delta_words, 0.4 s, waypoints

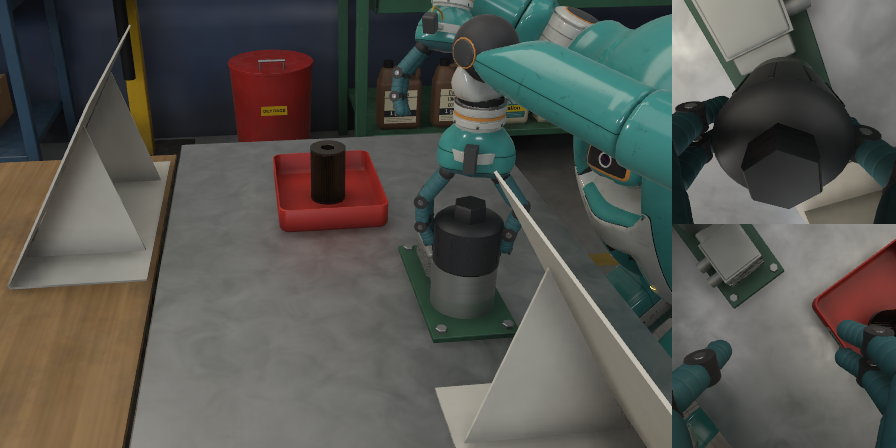R 143 374 1035, -16 94 -31, -89 0 45, 78, tips 0 -48 145, 12 47 147, -12 47 147. L 164 451 798, 0 100 -1, 94 0 -34, 75, tips 0 46 145, 12 -45 147, -12 -46 147. Base. Camera 556, 0 48 88, 100 0 0

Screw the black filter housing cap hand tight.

R right 0 tipaway 0 open 1t500500500i500501500m500501500 L near 1 ccw 6 open 7t500504500i500496500m500496500 B500500500
